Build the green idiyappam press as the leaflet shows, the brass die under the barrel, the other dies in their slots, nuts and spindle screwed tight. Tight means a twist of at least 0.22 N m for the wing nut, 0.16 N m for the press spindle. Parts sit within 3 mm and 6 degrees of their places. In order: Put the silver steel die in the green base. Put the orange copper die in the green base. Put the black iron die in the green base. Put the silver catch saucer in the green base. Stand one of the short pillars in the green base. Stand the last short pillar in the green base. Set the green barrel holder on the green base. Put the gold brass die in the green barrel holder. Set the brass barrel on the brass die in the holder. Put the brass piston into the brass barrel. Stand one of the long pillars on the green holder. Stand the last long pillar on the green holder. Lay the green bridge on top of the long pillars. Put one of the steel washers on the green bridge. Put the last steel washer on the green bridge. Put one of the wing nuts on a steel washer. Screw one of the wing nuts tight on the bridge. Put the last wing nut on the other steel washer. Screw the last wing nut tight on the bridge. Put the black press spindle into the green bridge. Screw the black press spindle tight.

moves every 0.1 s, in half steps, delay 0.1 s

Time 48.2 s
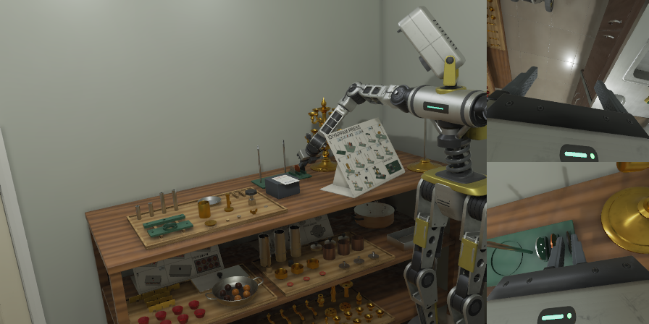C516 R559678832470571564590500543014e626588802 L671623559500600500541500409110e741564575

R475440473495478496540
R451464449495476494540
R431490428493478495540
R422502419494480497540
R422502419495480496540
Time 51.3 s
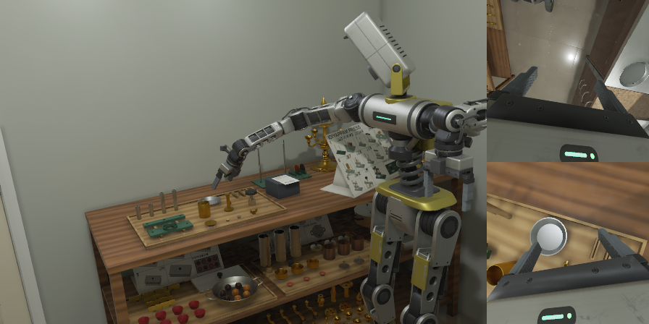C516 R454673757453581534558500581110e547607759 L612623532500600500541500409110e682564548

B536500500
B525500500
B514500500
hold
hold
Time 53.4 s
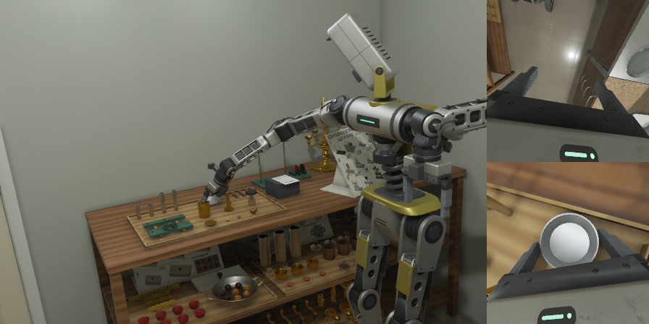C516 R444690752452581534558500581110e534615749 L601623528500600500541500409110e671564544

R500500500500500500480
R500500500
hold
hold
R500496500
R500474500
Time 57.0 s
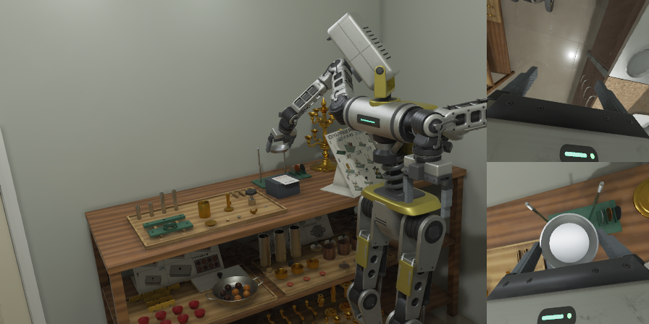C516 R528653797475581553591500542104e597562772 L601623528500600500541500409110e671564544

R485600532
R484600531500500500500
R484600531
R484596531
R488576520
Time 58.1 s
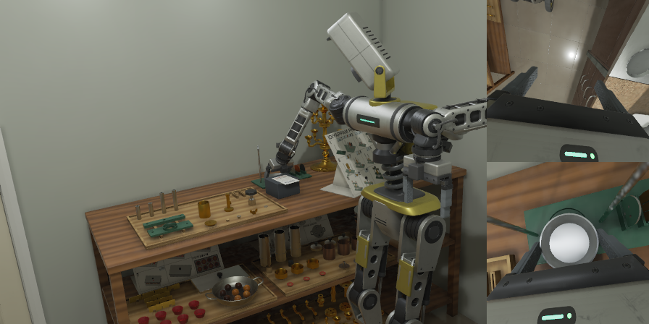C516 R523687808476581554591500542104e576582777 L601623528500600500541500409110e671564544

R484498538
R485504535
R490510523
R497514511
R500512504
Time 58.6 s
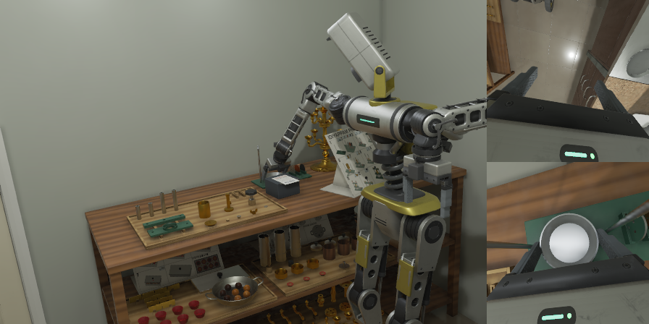C516 R520688814476581553591500542104e572583776 L601623528500600500541500409110e671564544

R500506500
R500502500
hold
hold
R500500500500500500510
hold
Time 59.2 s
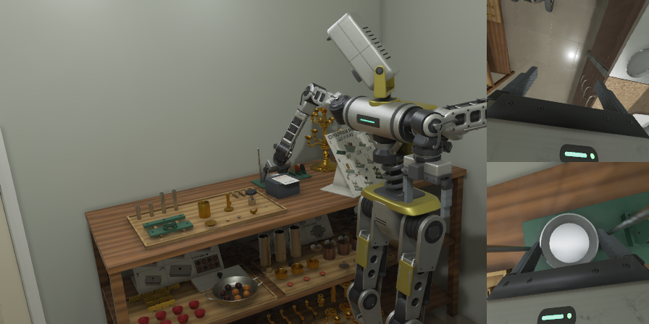C516 R520689815476581554591500542106e571584776 L601623528500600500541500409110e671564544

hold
hold
R504488491
R510464477
R516444462
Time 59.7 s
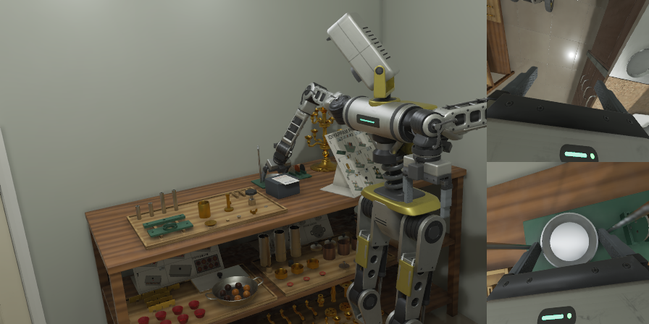C516 R521686812476581553591500542110e575582776 L601623528500600500541500409110e671564544

R515430451500502500500
R492434446500504500460
R454452443503508501460e500500500
R427470443503512501460e462526500
R415478445504514500460e440536498
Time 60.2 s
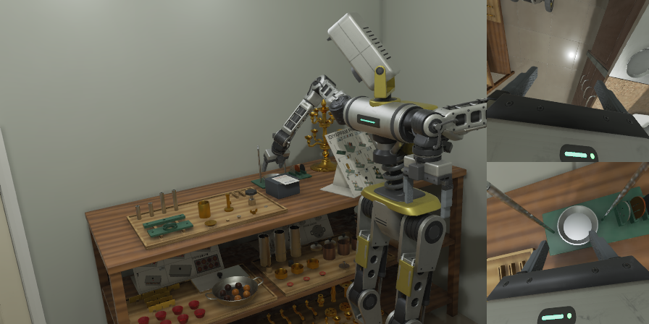C516 R515672798478580556593500537068e579578776 L601623528500600500541500409110e671564544

R413478446505514502467e433536492
R415478445504514503500e430538487
R415478445504514503500e428542483
R413478446505512502500
R416480447505512502500
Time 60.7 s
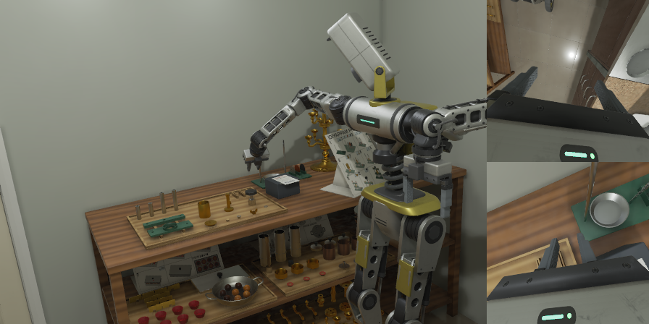C516 R492666784485577561597500524035e560589773 L601623528500600500541500409110e671564544

R418480446504512500500
R428480454503512501500
R446484465503508501500
R467492479503506501500
R484496490
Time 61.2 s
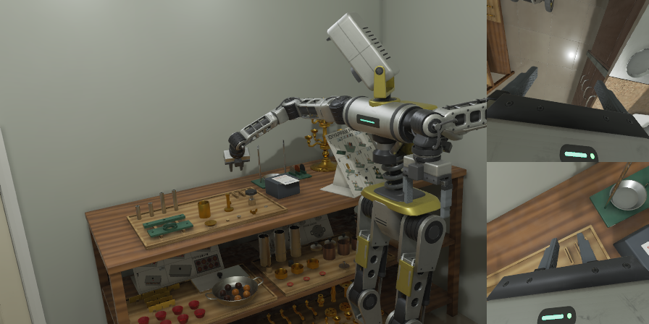C516 R475662773490576565599499515035e544596763 L601623528500600500541500409110e671564544

hold
hold
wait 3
R501502502
hold
hold
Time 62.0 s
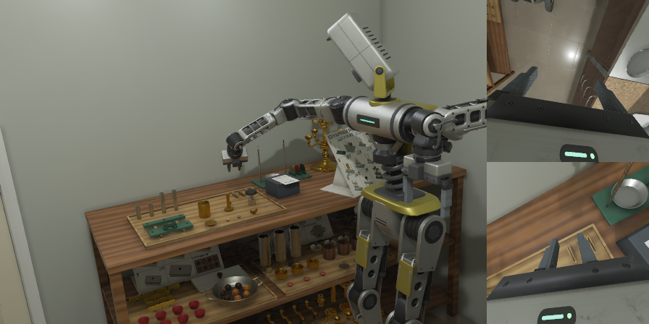C516 R475662773490575565599500515035e543596763 L601623528500600500541500409110e671564544

hold
B502500500
B508500500
B519500500
B530500501
B539500501
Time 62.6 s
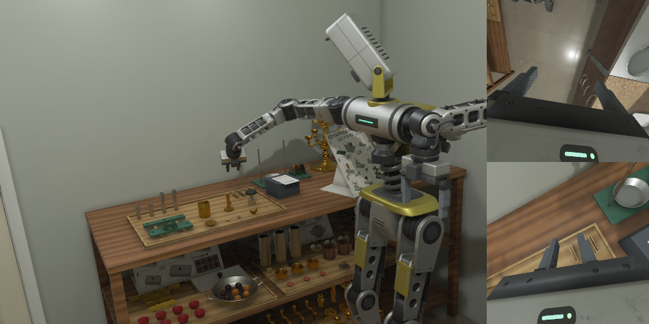C516 R471661771490576565599500515035e537596760 L597623526500600500541500409110e665564541

B547500501
B554500501
B560500501
B565500501
B568500501
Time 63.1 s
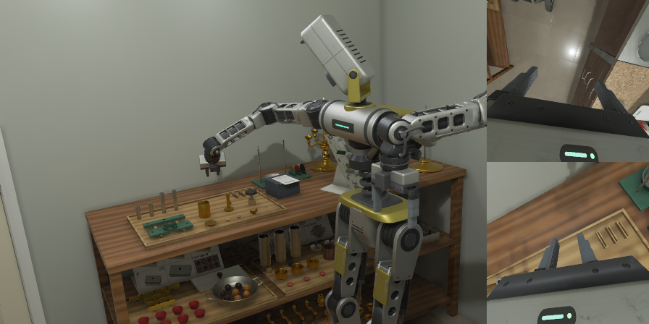C516 R444661759490576565599500516035e510596748 L572623514500600500541500409110e639564529

R500500500 B569500501
B569500501
B568500502
B564500502
B559500501
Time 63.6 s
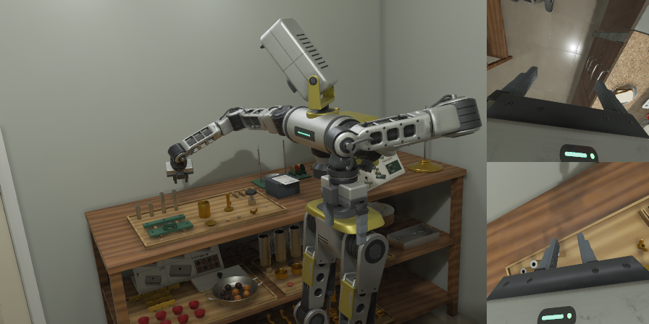C516 R410662743490575565599500516035e476596732 L539623499500600500542500409110e606564514

B553500501
B546500501
B538500501
B529500500
B519500500
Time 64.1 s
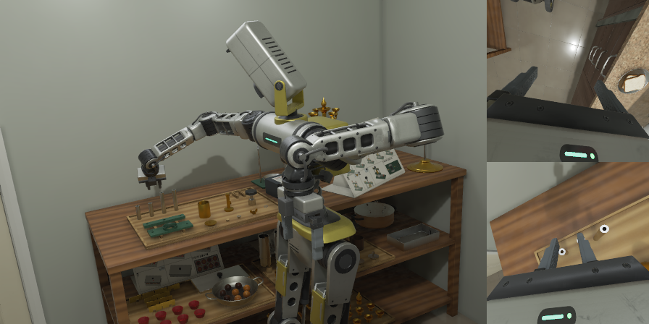C516 R387662732490575565599499516035e454596723 L516623488500600500542500409110e585564505

B509500500
hold
hold
hold
hold
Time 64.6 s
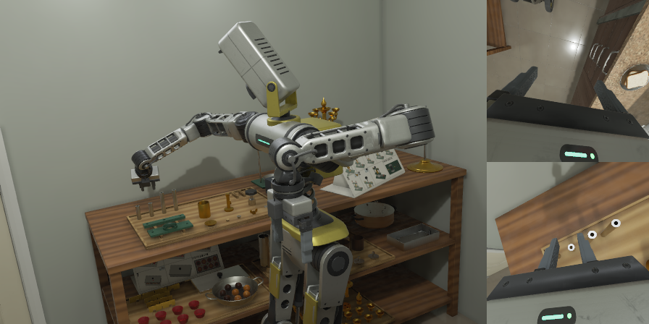C516 R384661731490575565599500516035e453596722 L513623487500600500542500409110e583564504

R499524498
R501544497
R500548496
R500538496
R501522497
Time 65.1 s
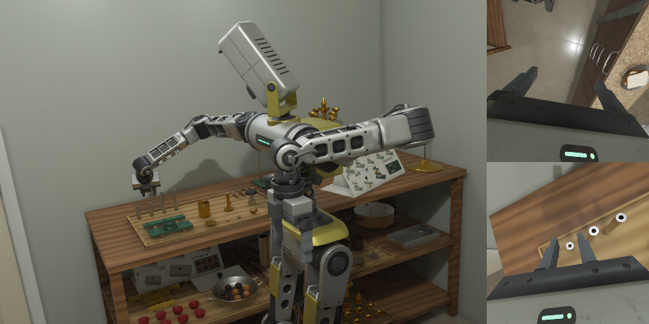C516 R384670730490576565599500516035e450599719 L513623487500600500542500409110e583564504

hold
R500502500
hold
R500504500
R497518504
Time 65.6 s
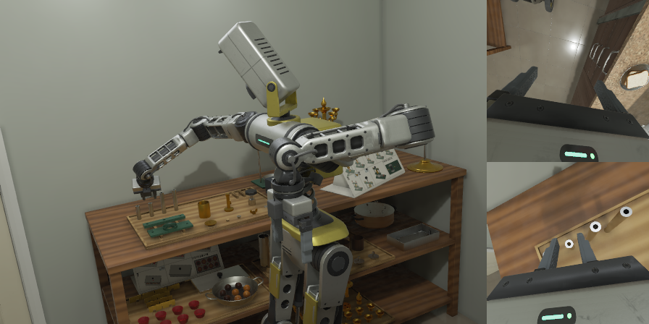C516 R384672730490575565599500516035e450599719 L513623487500600500542500409110e583564504

R496536509
R496542506
R499536503
R500528500
R500524500
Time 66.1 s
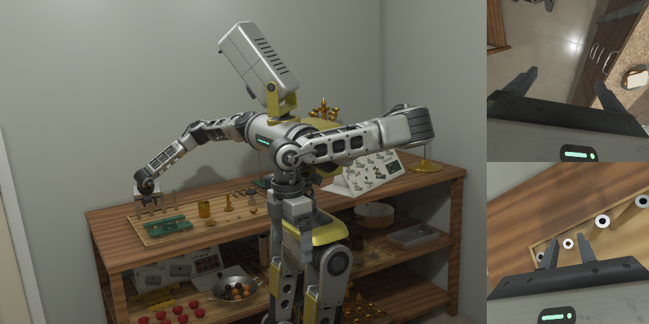C516 R383681731490575565599500516035e448603717 L513623487500600500542500409110e583564504

hold
R500506500
hold
R500500500500498500472
hold
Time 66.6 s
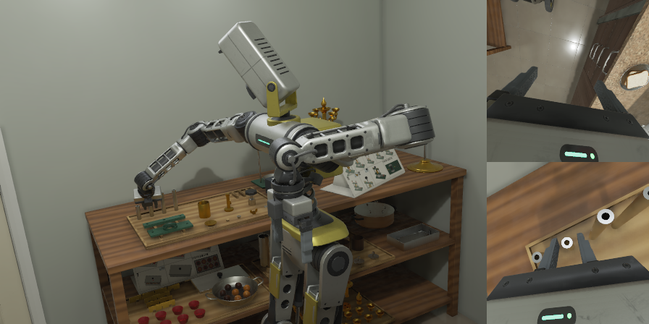C516 R383683731489575565599500517021e447604716 L513623487500600500542500409110e583564504

R500498500500500500500
hold
R500486500
R500462500
R500448500
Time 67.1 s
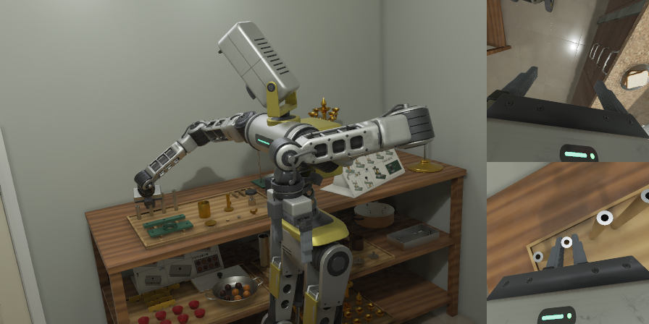C516 R383679731489576565599500517016e448602717 L513623487500600500542500409110e583564504

R500448500
R500462500
hold
hold
R500500500
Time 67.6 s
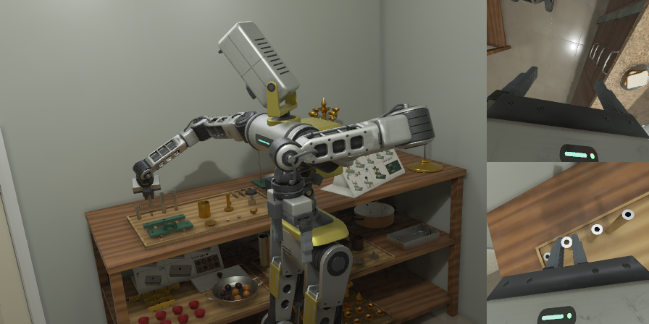C516 R383671731489576565599500517016e450599719 L513623487500600500542500409110e583564504

hold
R500484500
R500458500
R511436508500504500500
R531426522500510500500
R547424535500516500500
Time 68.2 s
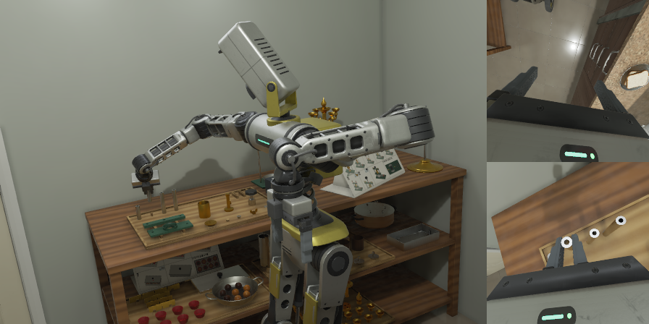C516 R385662732490576565599500515016e455595723 L513623487500600500542500409110e583564504

R558428543500520500500
R565436548500522500500
R571444551500524500500
R574450552502524499500
R576456553502524499500e559480524
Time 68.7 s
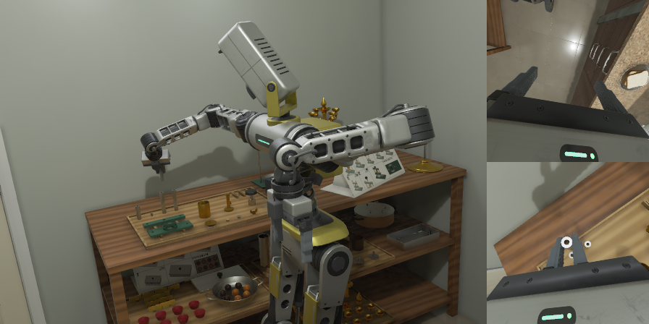C516 R402644744502576565600500496016e469587731 L513623487500600500542500409110e583564504

R578462557499524498500e560488521
R578464557499524498500e563486517
R578464557500524500500
R577464555502524499500
R564472546500520500500
